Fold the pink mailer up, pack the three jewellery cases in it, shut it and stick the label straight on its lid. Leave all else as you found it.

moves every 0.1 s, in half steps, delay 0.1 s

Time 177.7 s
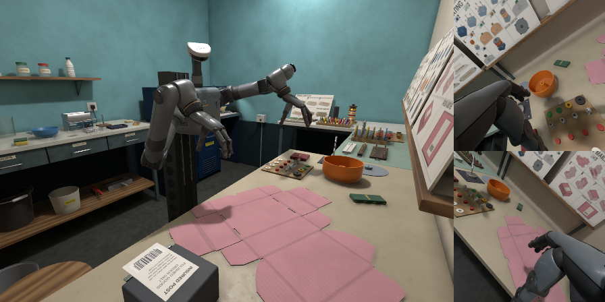C518 R487561421499600500591501459096t517487622i529606624m506607625r482607621e421581460 L577550495500600500409500541096t517513622i529394623m506393625r482393621e556510594

hold
R500496500 L500496500
R500488500e500488500 L500488500e500488500
R500476500e500476502 L500476500e500476500
R498466502e498464502 L500466502e500464500
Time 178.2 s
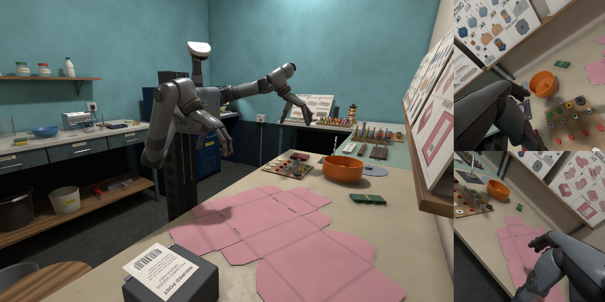C518 R487559421499600500591501459096t517487622i529606624m506607625r482607621e421580460 L577548494500600500409500541096t517513622i529394623m506393625r482393621e556509594

R498456502e500458498 L498458502e500458500
R500448500e505452492 L498448500e498454500
R500452500e502456494 L500452500e500458500
R500460500e500460500 L502458500e500462500
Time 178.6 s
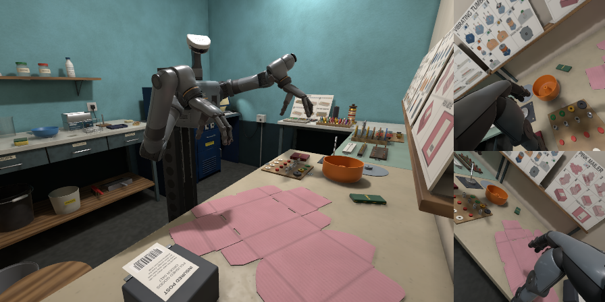C518 R487549421499600500591501459096t517487622i529606624m506607625r482607621e422571459 L576538495500600500409500541096t517513622i529394623m506393625r482393621e556500594

R500462500e500460502 L500460500e500460500
R500460500e500460500 L500460500e500458500
R500458500e500460498 L500460500e500460500
R500460500e500460500 L500462500e500462500
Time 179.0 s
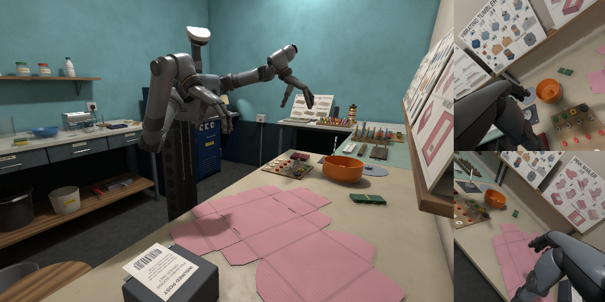C518 R487540421499600500591501459096t517487622i529606624m506607625r482607621e422562459 L577529495500600500409500541096t517513622i529394623m506393625r482393621e556491594

R500462500e500460502 L500460500e500460500
R500460502e500460502 L500460500e500460500
R500456502e500458500 L500458502e500458500
R500456500e500458498 L498456502e500458500
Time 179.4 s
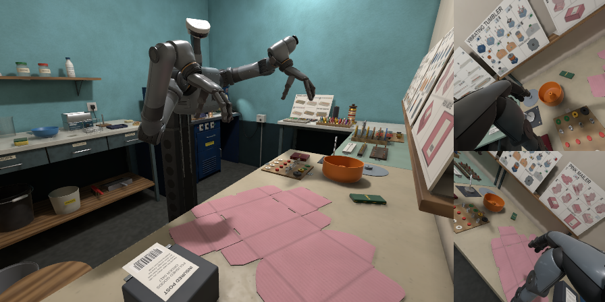C518 R487531421499600500591501459096t517487622i529606624m506607625r482607621e422553459 L577520494500600500409500541096t517513622i529394623m506393625r482393621e556482594

R500460500e500460500 L500460500e500460500
R500462500e500462502 L500462500e500460500
R500460500e500460502 L500460500e500460500
R500462500e498460502 L500462500e500460500
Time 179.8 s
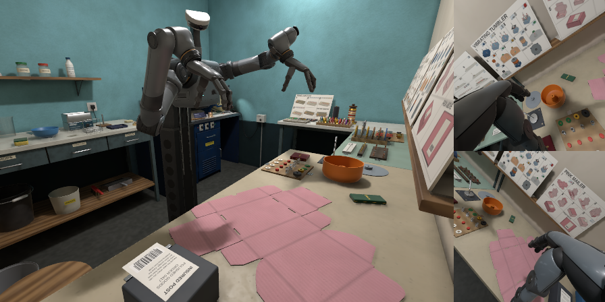C518 R487522421499600500591501459096t517487622i529606624m506607625r482607621e422544459 L577511495500600500409500541096t517513622i529394623m506393625r482393621e556473594

R500470502e496466506 L500470500e502464500
R500480502e497476508 L500480502e502474502
hold
hold
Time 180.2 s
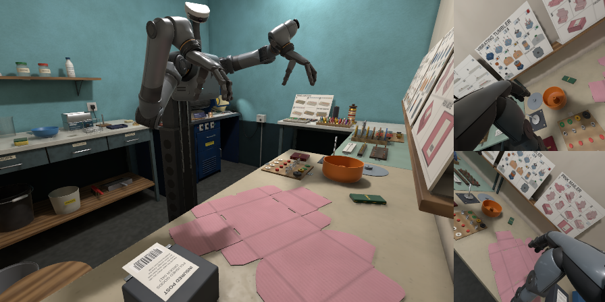C518 R487516421499600500591501459096t517487622i529606624m506607625r482607621e421536460 L577505495500600500409500541096t517513622i529394623m506393625r482393621e556465594

hold
hold
hold
hold
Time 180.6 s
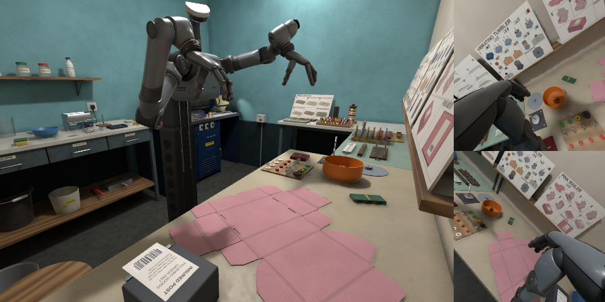C518 R487516421499600500591501459096t517487622i529606624m506607625r482607621e421536460 L577506495500600500409500541096t517513622i529394623m506393625r482393621e556465594

B498500495
B494500485
B490500473
R492498499 L492496497 B486501462
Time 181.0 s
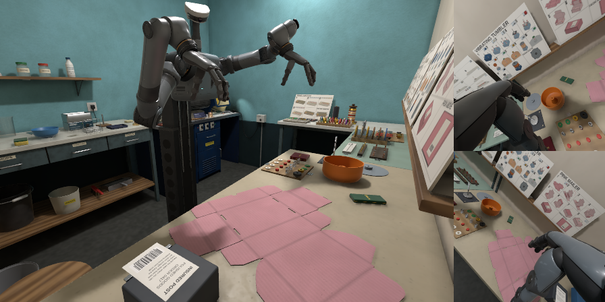C518 R483516421499600500590501456096t517487622i529606623m506607625r482607621e418536461 L574506492500600500410500543096t517513622i529394623m506393625r482393621e556465593

B482501453
R492500499 L492496497 B478501446
B475501440
B473502433
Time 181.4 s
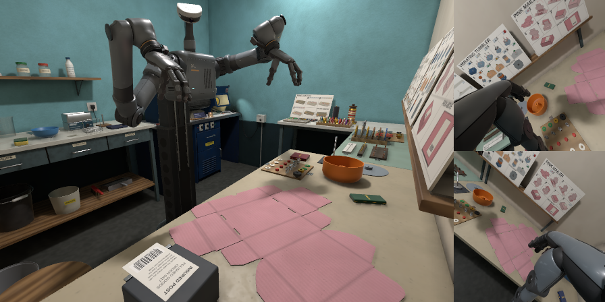C518 R452517421499600500582501443096t517487622i529606623m506607625r482607621e397536469 L552506477500600500417500556096t517513622i529394623m506393625r482393621e551465580

B472502428
R496498502 B470502425
L498500500 B469502424
B469502422
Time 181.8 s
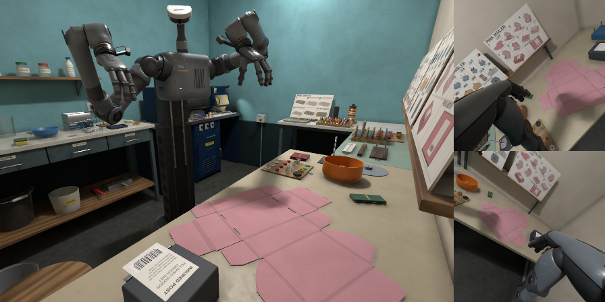C518 R407517429499600500568501426096t517487622i529606623m506607625r482607621e366536488 L518506461500600500432500573096t517513622i529394623m506393625r482393621e540465563

B469502423
B470502425
B472502429
B474502435
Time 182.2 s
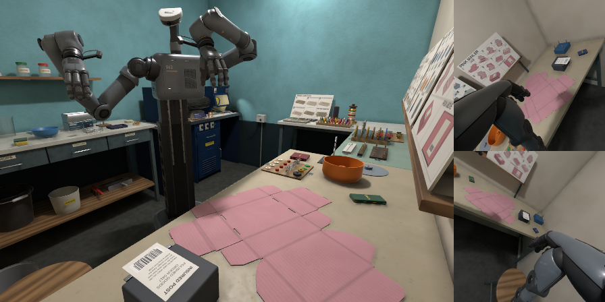C518 R363516449500600500548501412096t517487622i529606623m506607625r482607621e337536516 L479506454500600500451500587096t517513622i529394623m506393625r482393621e524465547

B476502443
R504498498 B479501451
B483501459
R506500498 L506500500 B487501467
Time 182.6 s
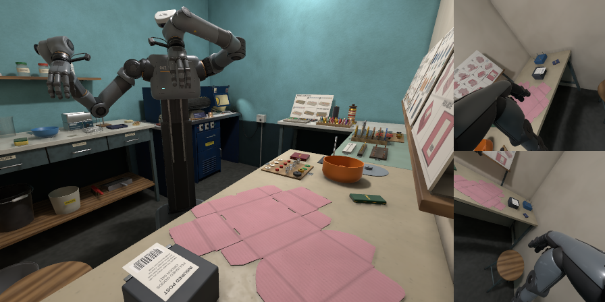C518 R335516470500600500533500405096t517487622i529606623m506607625r482607621e320536542 L450505455501600500467500594096t517513622i529394623m506393625r482393621e510465538

B491501476
B495501488
R504500496 L504502498 B500501496
B508501498
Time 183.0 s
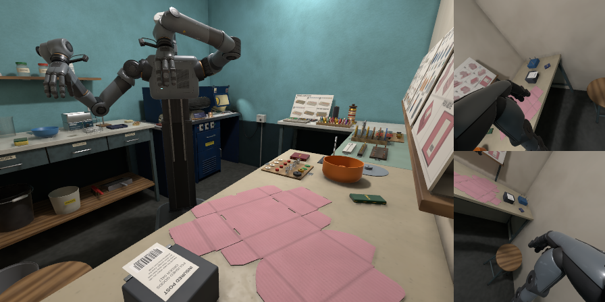C518 R327516478500600500527500404096t517487622i529606623m506607625r482607621e315536553 L440505456501600500472500596096t517513622i529394623m506393625r482393621e504465535

B518501494
B528500489
B537500483
B544499480
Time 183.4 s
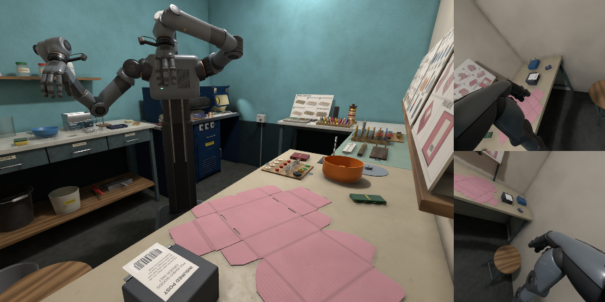C518 R328516470499600500526500403096t517487622i529606623m506607625r482607621e316536547 L442505448500600500474500596096t517513622i529394623m506393625r482393621e506465528

B551499480
B557499479
R500500498 B562499479
B565498477
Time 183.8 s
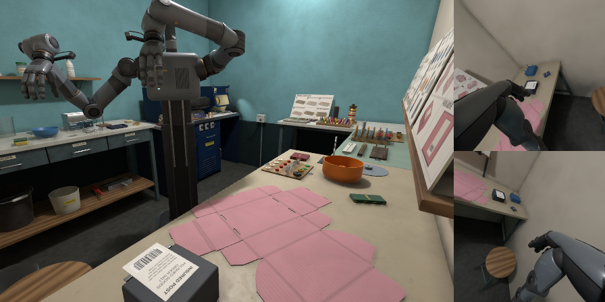C518 R327516452500600500520500402096t517487622i529606623m506607625r482607621e319536531 L438505423500600500479500598096t517513622i529394623m506393625r482393621e507465502

B566498476
B566498477
B564498479
B561498480
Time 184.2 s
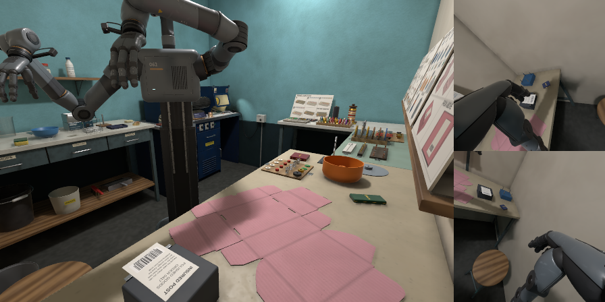C518 R323516429500600501513501401096t517487622i529606623m506607625r482607621e321536509 L433506393500600500486500599096t517513622i529394623m506393625r482393621e507465467

B557499483
R502498502 B551499485
L502498502 B544499486
B536499488
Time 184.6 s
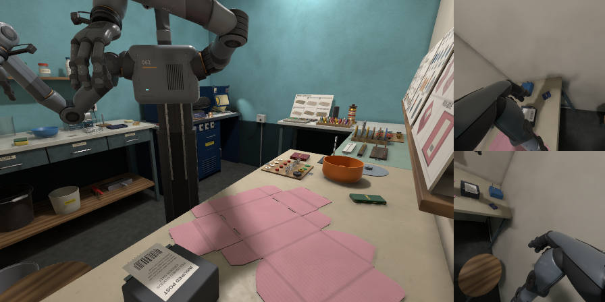C518 R320516411500600501508501400096t517487622i529606623m506607625r482607621e322536490 L427506368500600500491500600096t517513622i529394623m506393625r482393621e505465437

B527499493
B518499496
B508500499
B502500505
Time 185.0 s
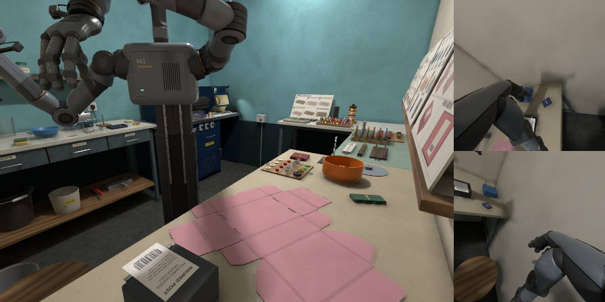C518 R318517403500600501505501400096t517487622i529606623m506607625r482607621e322536480 L424506357500600500494500600096t517513622i529394623m506393625r482393621e503465422

B499500514
B499500525
B500500536
R504500496 L504502496 B500500545
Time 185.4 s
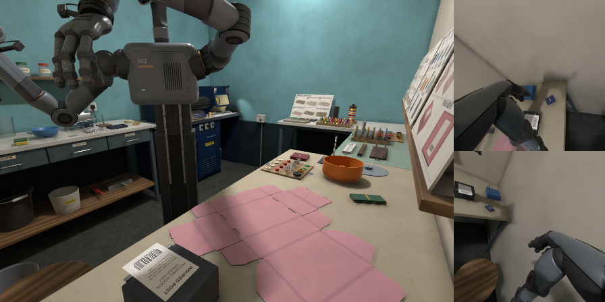C518 R323516399500600500510500401096t517487622i529606623m506607625r482607621e323536476 L431505359501600500489500599096t517513622i529394623m506393625r482393621e506465425

L506502496 B500500553
R504498500 B500500560
B500500567
R502500500 B500500572
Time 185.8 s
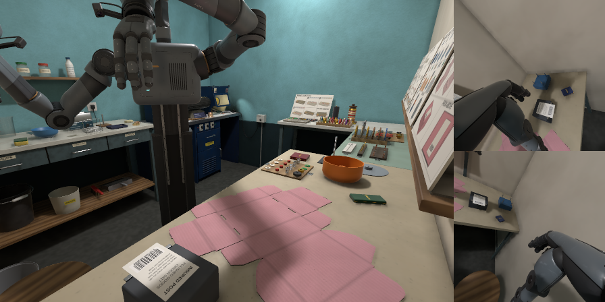C518 R344516382500600501527501404096t517487622i529606623m506607625r482607621e330536460 L458506361500600500472500596096t517513622i529394623m506393625r482393621e519465438

B500500575
L504500500 B500500578
B500500579
B500500578
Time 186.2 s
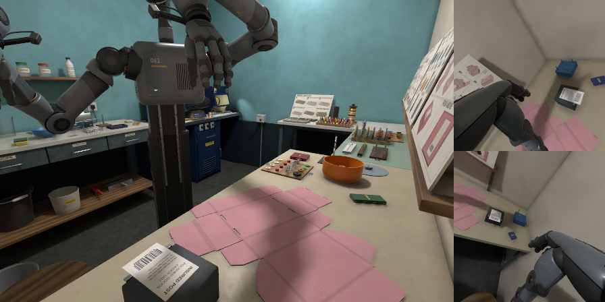C518 R376517365499600501548501413096t517487622i529606623m506607625r482607621e343536439 L492506372500600500451500587096t517513622i529394623m506393625r482393621e533465461

B500500576
B500500572
B500500566
L498500500 B500500559
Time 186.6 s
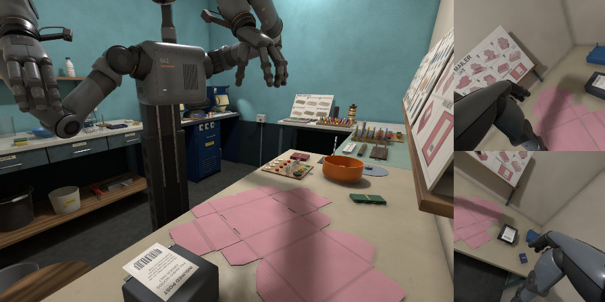C518 R410516358499600500567501426096t517487622i529606623m506607625r482607621e362536421 L521506390500600500432500574096t517513622i529394623m506393625r482393621e541465486

B500500552
B500500543
R496498502 B500500533
L496498498 B500500523
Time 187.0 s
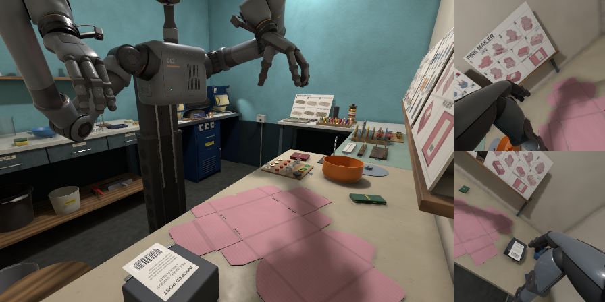C518 R434516357499600500577501437096t517487622i529606623m506607625r482607621e378536411 L538506405500600500422500563096t517513622i529394623m506393625r482393621e544465505

R496500500 B500500513
R496502498 L496500496
hold
R498500500
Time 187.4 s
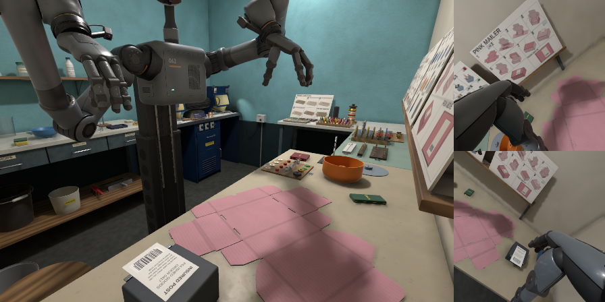C518 R438516357499600500580501440096t517487622i529606623m506607625r482607621e382536409 L541506409500600500420500560096t517513622i529394623m506393625r482393621e544465510

hold
hold
hold
hold
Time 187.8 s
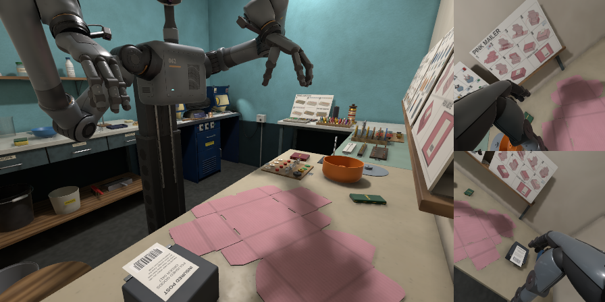C518 R438516357499600500580501439096t517487622i529606623m506607625r482607621e382536409 L541506408500600500420500560096t517513622i529394623m506393625r482393621e544465510

hold
L498500500
L494502498498500504500
L482506495497500512500
L469510492494500522500
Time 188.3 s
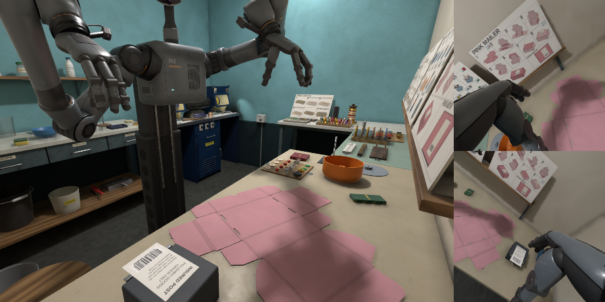C518 R438516357499600500579501439096t517487622i529606623m506607625r482607621e382536409 L541506408499600500420499560096t517513622i529394623m506393625r482393621e544466510

L457512487490500529500
L445512484487498539500
L433508483486498549500
L425500481484496559500
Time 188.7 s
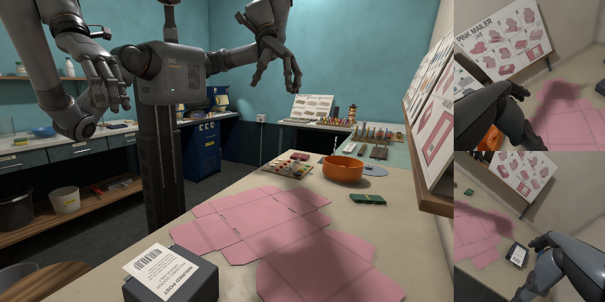C518 R438516357499600500579501439096t517487622i529606623m506607625r482607621e382536409 L530508405477597493421485560096t517513622i529394623m506393625r482393621e544471509

L423486480483492569500
L427470481482488579500
L435452481482486587500
L452436476479480599500
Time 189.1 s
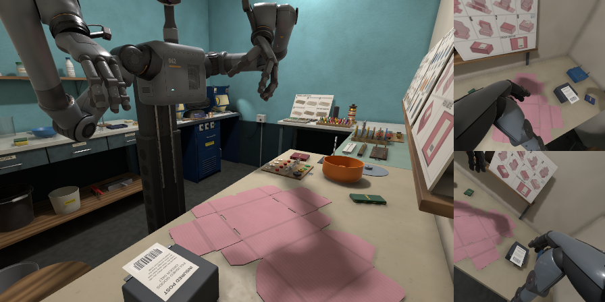C518 R438516357499600500579501439096t517487622i529606623m506607625r482607621e382536409 L512504400433572480433455559096t517513622i529394623m506393625r482393621e545484509

L473436464479470601500e491580509
L493452451483462591500e489562507
L506468442488458583500e488550503
L520478441492456584500e488542501
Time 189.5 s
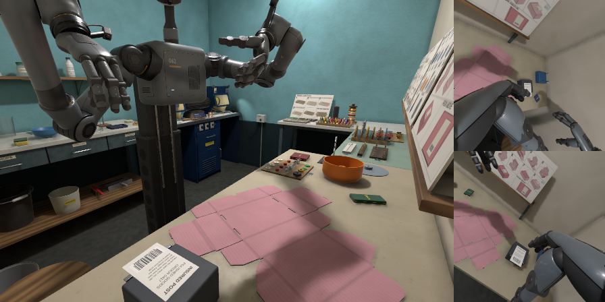C518 R438516357499600500579501439096t517487622i529606623m506607625r482607621e382536409 L504490392411508456465426557096t517513622i529394623m506393625r482393621e543499510

L538486447494454586500e488542503
L558498452496450590500e486544505
L573512459497448594500e484544505
L589532466501448596500e482544505
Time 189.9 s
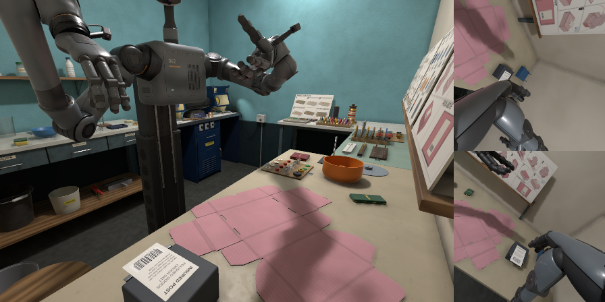C518 R438516357499600500579501439096t517487622i529606623m506607625r482607621e382536409 L513484378444456430498416554096t517513622i529394623m506393625r482393621e540508511

L598554477501448598500e480544505
L603576489501444598500
L602600503503442598500
L597622521503440596500e479538507
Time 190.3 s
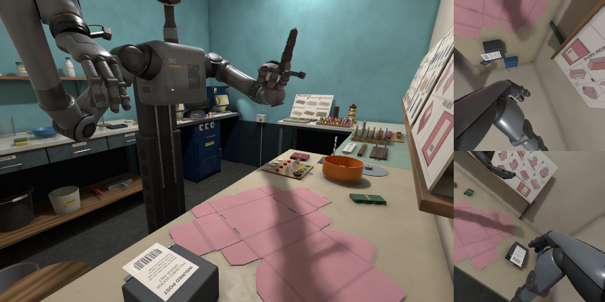C518 R438516357499600500579501439096t517487622i529606623m506607625r482607621e382536409 L536494373516441421535429561096t517513622i529394623m506393625r482393621e536518511

L588640536503438592500e481532507
L586652556504432586500e479532509
L602660588506426581500e485530519
L627662629513418573500e498522532
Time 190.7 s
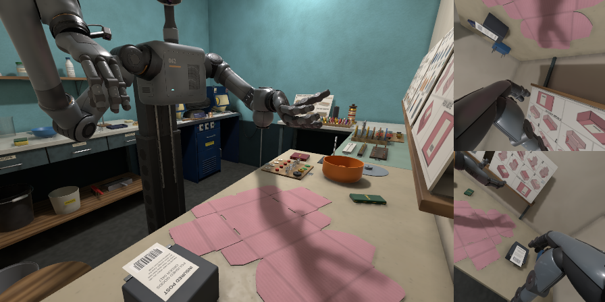C518 R438516357499600500579501439096t517487622i529606623m506607625r482607621e382536409 L560525381580478444543456579096t517513622i529394623m506393625r482393621e531527513

L638660666519412568500e507514543
L619654687523412564500e507512545
L578636676518420563500e507508537
L531598621501432564500e503504518
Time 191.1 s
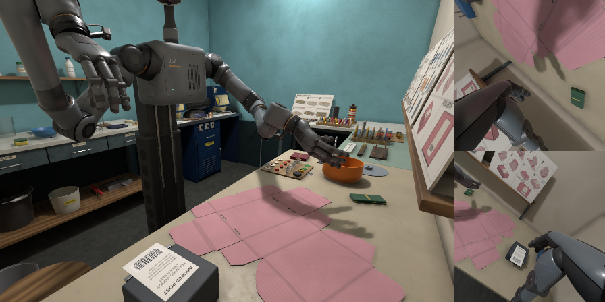C518 R438516357499600500579501439096t517487622i529606623m506607625r482607621e382536409 L588562417595529505508460591096t517513622i529394623m506393625r482393621e531531522

L495556548481444565500e496502494
L472528494467454564500e493500479
L464512469463460562500e492498475
L462504465466466556500e494498477
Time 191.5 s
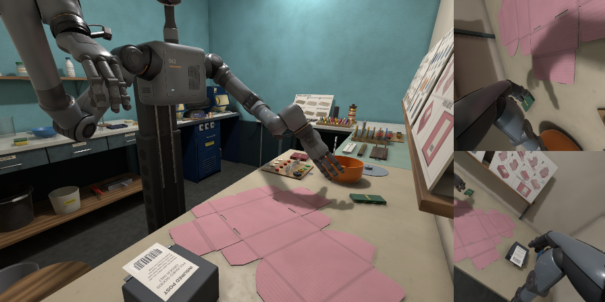C518 R438516357499600500580501439096t517487622i529606623m506607625r482607621e382536409 L588579432560572534486468594096t517513622i529394623m506393625r482393621e531531523

L462500467470470550500e493498481
L462496467473474546500e493498483
L468492472477478538500e495498488
L472490476484482531500e497500490
